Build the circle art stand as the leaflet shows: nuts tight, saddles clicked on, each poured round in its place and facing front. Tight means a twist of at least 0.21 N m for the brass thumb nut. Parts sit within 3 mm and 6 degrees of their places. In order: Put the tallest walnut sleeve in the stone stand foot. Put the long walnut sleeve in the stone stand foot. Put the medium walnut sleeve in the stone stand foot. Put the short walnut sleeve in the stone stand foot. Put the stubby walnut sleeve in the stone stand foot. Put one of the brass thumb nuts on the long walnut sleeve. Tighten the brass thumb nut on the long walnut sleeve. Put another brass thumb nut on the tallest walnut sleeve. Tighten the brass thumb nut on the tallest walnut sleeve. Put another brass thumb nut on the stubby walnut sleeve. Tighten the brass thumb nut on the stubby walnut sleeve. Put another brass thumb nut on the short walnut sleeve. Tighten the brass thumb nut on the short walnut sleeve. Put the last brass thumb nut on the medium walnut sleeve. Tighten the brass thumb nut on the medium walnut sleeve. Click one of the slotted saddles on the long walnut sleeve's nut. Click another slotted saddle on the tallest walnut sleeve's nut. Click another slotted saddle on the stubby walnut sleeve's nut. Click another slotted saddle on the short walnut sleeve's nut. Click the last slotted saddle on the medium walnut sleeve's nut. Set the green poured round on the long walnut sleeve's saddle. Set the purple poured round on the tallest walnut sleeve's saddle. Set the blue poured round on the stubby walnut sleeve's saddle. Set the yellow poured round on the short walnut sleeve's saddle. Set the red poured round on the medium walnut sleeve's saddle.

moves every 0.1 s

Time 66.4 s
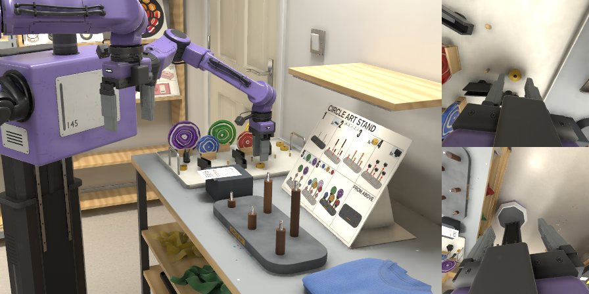C518 R454582537500600500440500420094e375529510 L535661712500600500538500407045e462567732

L500525500
L501521500
hold
hold
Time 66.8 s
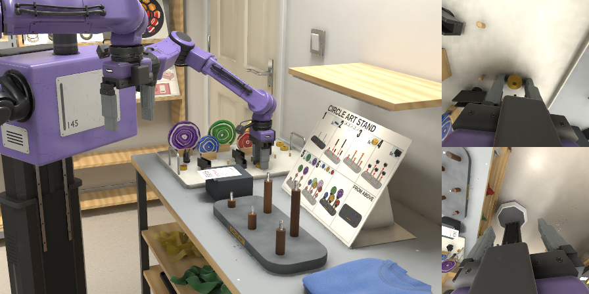C518 R454582538500600500440500420094e375529510 L535667712499600500537500407045e465569732

hold
L499500500500500500492
hold
L500500500500500500492
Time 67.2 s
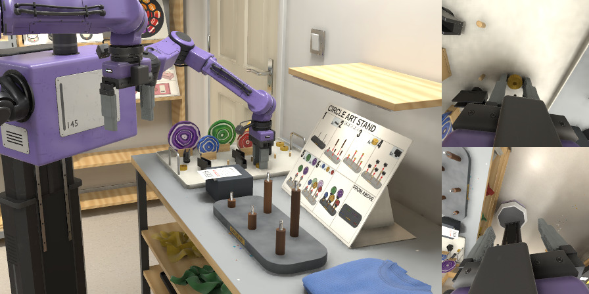C518 R454582537500600500440500420094e375529510 L535667712500600500537500407029e465569732

hold
L500499500500500500492
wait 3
L500500500500500500492
hold
hold
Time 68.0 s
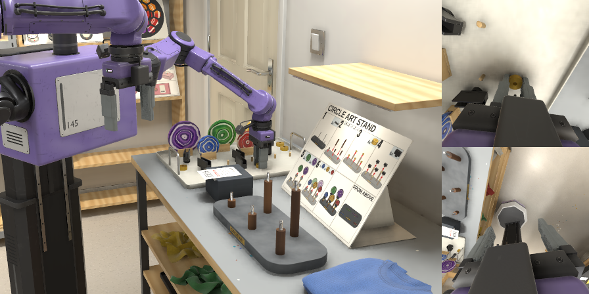C518 R454582537500600500440500420094e375529510 L535667712500600500537500407027e466569732

L499486498
L498471494
L493454481500499499500
L487447465500498500500
